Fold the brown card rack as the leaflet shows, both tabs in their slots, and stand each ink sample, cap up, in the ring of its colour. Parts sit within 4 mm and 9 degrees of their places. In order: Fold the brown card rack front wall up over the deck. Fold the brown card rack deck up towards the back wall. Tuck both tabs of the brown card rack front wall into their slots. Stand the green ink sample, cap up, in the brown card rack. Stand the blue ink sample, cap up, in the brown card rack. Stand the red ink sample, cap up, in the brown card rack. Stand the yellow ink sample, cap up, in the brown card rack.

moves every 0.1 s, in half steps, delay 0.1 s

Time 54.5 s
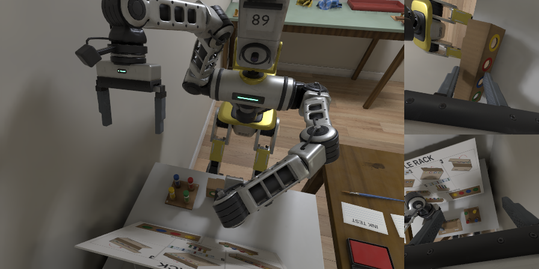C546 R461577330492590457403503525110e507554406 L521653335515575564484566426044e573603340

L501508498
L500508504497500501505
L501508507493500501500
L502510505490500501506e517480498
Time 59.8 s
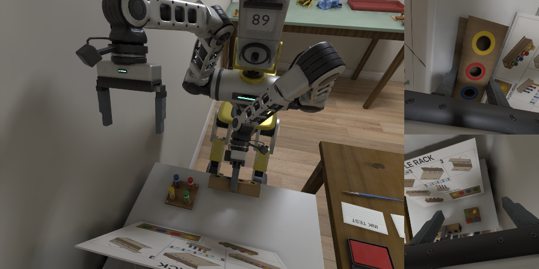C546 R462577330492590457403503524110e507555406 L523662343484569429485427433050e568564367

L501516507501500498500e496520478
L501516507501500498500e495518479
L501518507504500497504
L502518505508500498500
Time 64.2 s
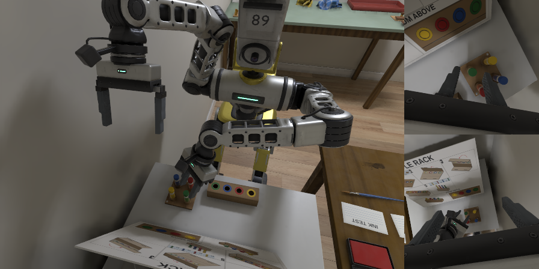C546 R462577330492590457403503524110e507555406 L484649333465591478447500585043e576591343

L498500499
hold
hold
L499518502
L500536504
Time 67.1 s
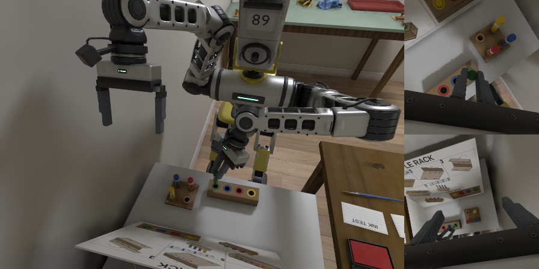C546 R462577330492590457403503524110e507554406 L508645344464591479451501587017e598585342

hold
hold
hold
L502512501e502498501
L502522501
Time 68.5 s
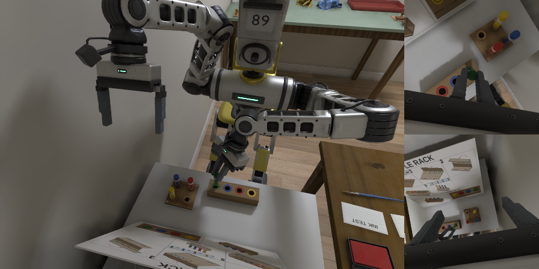C546 R462577330492590457403503524110e507555406 L508647344464591479451500587017e598586342

L501504498
L499510497
L498516499
L500518500
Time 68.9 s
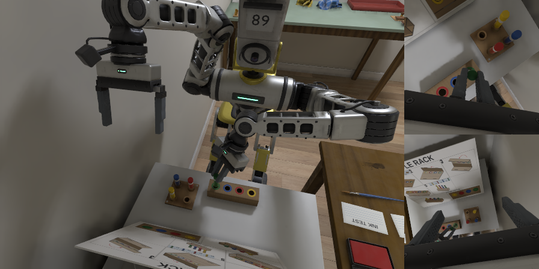C546 R462577330492590457403503524110e507555406 L508649344464591479451501587017e598587341

hold
L500502500
hold
hold
L500518500
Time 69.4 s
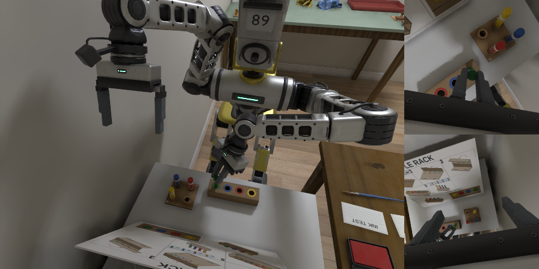C546 R462577330492590457403503524110e507555406 L508651344464591479451501587017e597588341

L500536500
L500534500
L500522500
L500514500
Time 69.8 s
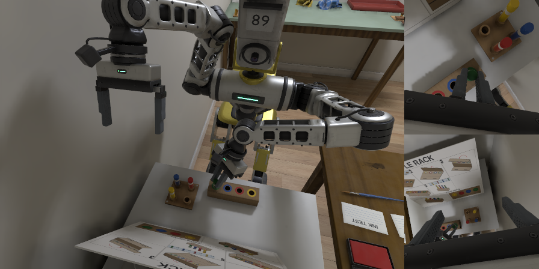C546 R462577330492590457403503524110e507555406 L508657344464591479451501587017e596590340

L500508500500502500514
hold
hold
hold
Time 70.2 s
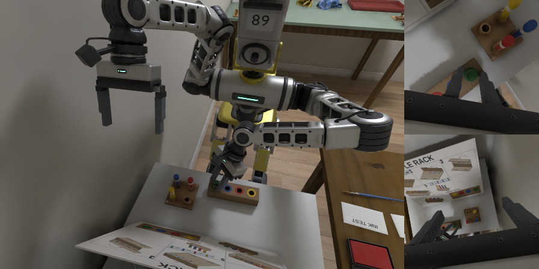C546 R462577330492590457403503524110e507555406 L508658344463591479451501587031e596591339

L500496500
L500474500
L493450501500498500503
L467450507e473474513
L438464510500500500503e443480513
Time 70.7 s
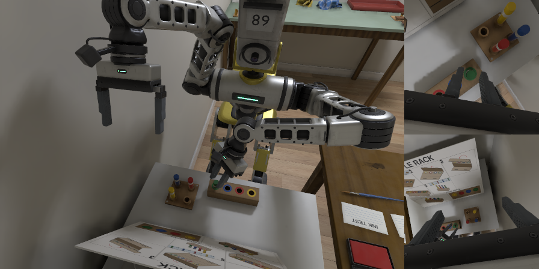C546 R462577330492590457403503524110e507555406 L507652344463591479451500587034e597589340

L420484514500502500500e424494511
L413498514500502500504e415504514
L411504513e414510517
L413504514e419516520
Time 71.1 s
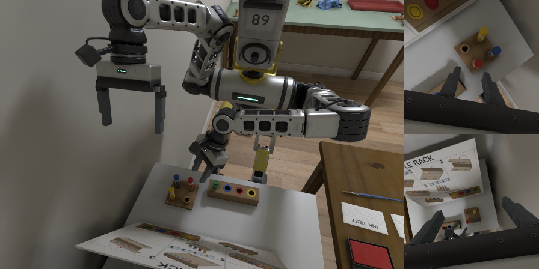C546 R462577330492590457403503525110e507555406 L491648346464591479452501587041e581587343

L430504512e435514520
L451504507e455510517
L473502504e479504509
hold
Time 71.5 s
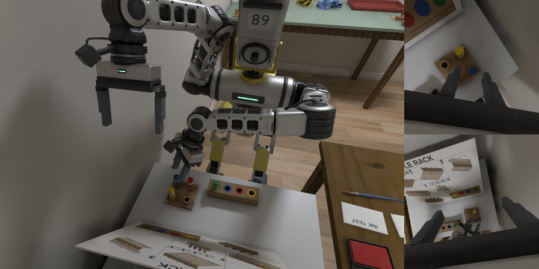C546 R461577330492590457403503525110e507554406 L476649349464591479452501588041e566590348

hold
hold
L501518498
L501536498501500503500
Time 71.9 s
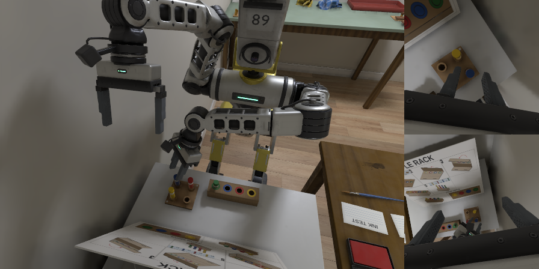C546 R462577330492590457403503524110e507554406 L474649349463591479452500588041e565590348

L501536498
L501526498500500500500
L500516500
L500510500
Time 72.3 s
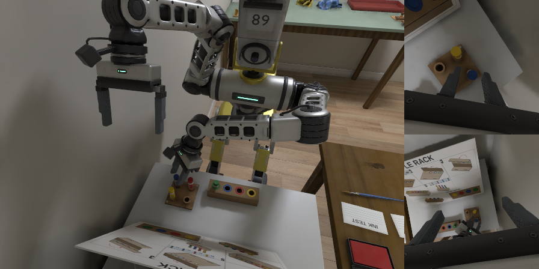C546 R462577330492590457403503524110e507554406 L475656349463591480452500588041e565593347

L500504500
hold
L500500500500500500472
hold
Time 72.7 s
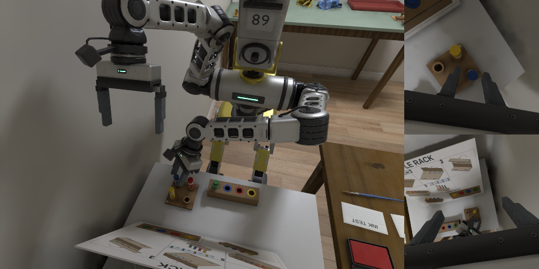C546 R462577330492590457403503524110e507554406 L475657349463591480452500588041e565593347

hold
hold
L500496500
L500476500500500500496
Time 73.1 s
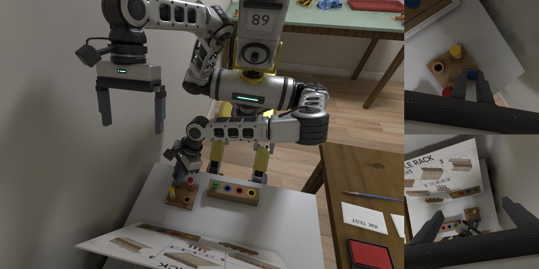C546 R462577330492590457403503524110e507554406 L475657349463591480452500588017e565593347

L500450500
L505426498
L516416495
L548436492
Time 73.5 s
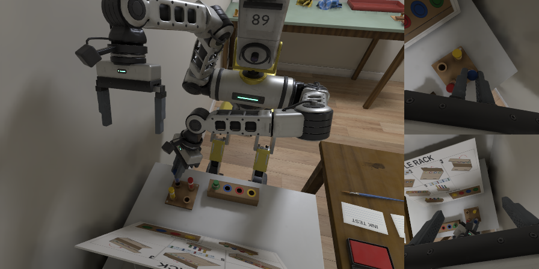C546 R461577330492590457403503524110e507554406 L475647349463590480452500588017e566589347

L579466488
L595488483e593482480
L598498482
L600502483
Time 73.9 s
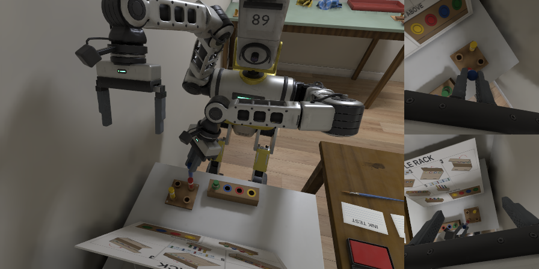C546 R462577330492590457403503524110e507554406 L490637346462590479452500588017e582584345

L600506483
L593520484
L580536486
L549546493e547518498
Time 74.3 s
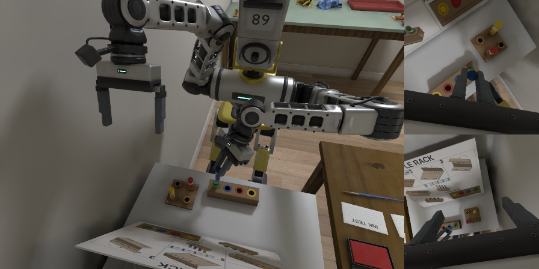C546 R462577330492590457403503524110e507554406 L512639342462590480452500588017e604586342

L517546498
L503530499
hold
hold
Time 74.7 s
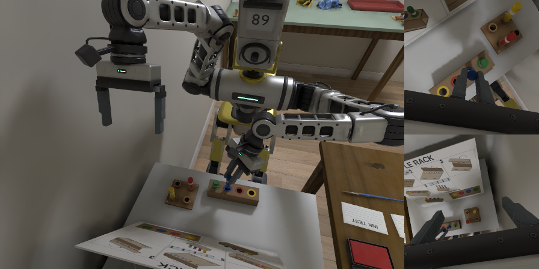C546 R461577330492590457403503524110e507554406 L518648341463591480452500588017e609589341

hold
L498502499
L498506499
L498514499
L500518500
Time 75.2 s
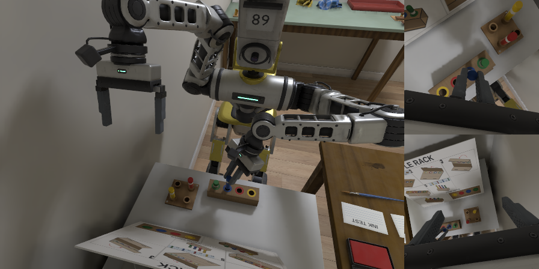C546 R462577330492590457403503524110e507554406 L518648341463591480452500587017e609589341

hold
hold
L500500500
hold
L500504500
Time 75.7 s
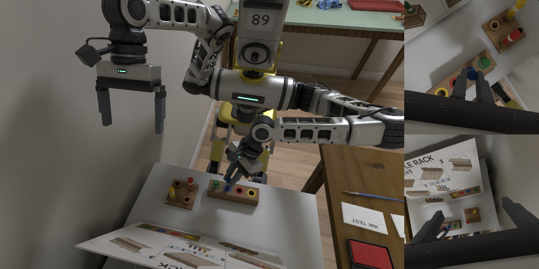C546 R462577330492590457403503524110e507554406 L518651341463591480452500588017e609590341

L500518500
L500532500
L500532500
L500524500
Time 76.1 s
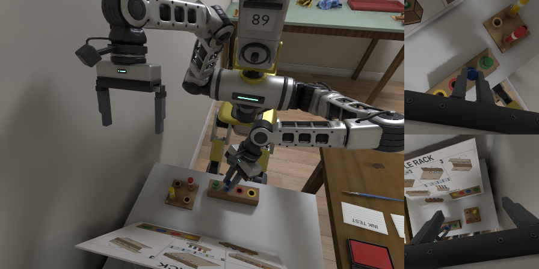C546 R462577330492590457403503524110e507554406 L518655341463591480452500587017e608592340

L500514500
L500506500500500500514
L500502500
hold
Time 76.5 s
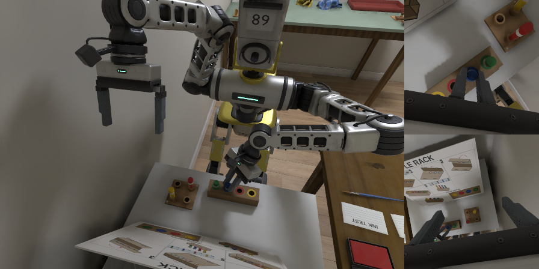C546 R462577330492590457403503524110e507554406 L518658341463591480452500587031e608594339

hold
L500496500
L500474500
L495452502500500500503
L470450504e475470509
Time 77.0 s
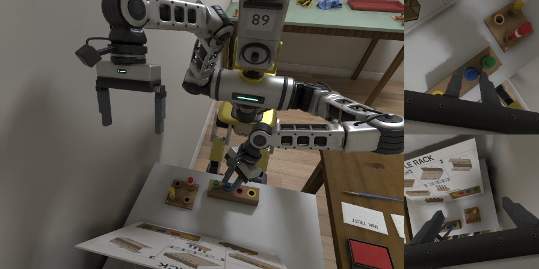C546 R462577330492590457403503524110e507554406 L518656341463591480452500588031e608593339

L443462508500500500503
L426480510
L419496511500500500504
L415504514
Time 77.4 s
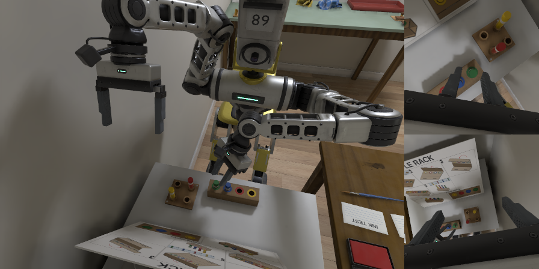C546 R461577330492590457403503525110e507555406 L507648343463591480452500587037e598588341

L417506515
L433504510498500499500
L453502507
L476502503
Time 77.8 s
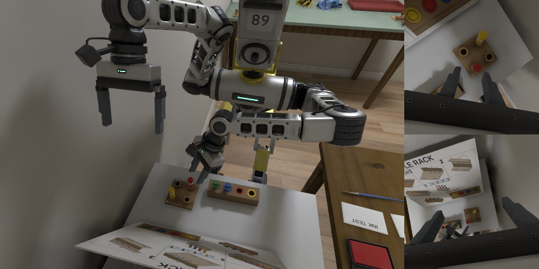C546 R461577330492590457403503525110e507555406 L490648345464591479452500588041e580589342

L493500501
hold
hold
L500518500
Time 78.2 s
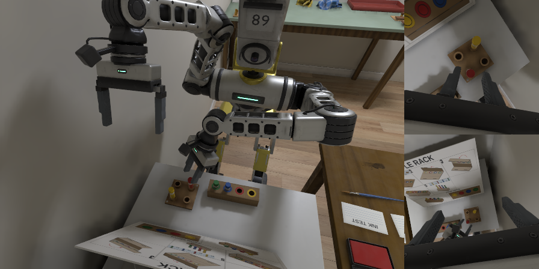C546 R462577330492590457403503524110e507555406 L487649346464591479452501588041e577590343

L500536500501500503500e497510496
L500536500
L500526500
L500518500
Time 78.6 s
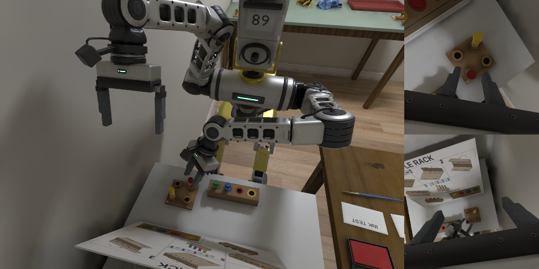C546 R462577330492590457403503524110e507555406 L487655346463590480452500588041e577591342

L500510500
hold
hold
L500500500500500500472
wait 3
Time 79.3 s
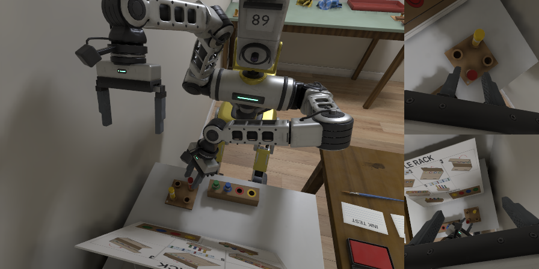C546 R462577330492590457403503524110e507555406 L487657346463590480452500588041e576593342

hold
hold
L500496500
L500476500500500500496
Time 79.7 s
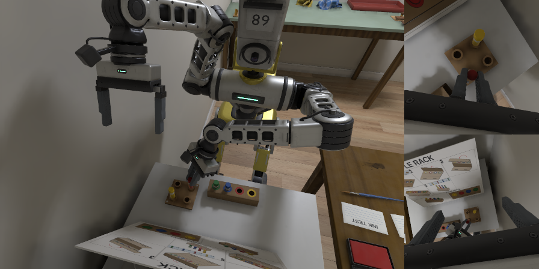C546 R462577330492590457403503524110e507555406 L487657346463590480452500588017e576593342

L501452498
L505428498
L513418498
L542436493
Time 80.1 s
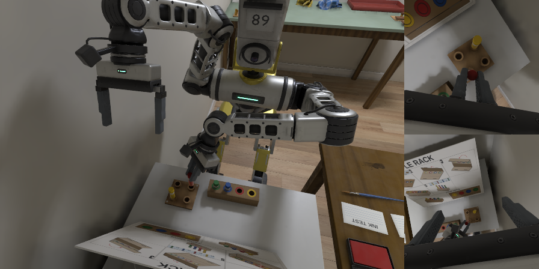C546 R462577330492590457403503524110e507555406 L487647346462590479452500587017e578589343

L575464488
L592486486
L594496485e593498496
L595500483e595502501
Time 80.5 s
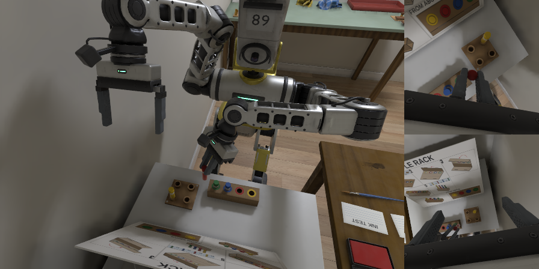C546 R462577330492590457403503524110e507555406 L501637343462590479452500588017e593585342

L595506483e595510506
L587522486
L575538488
L542546493
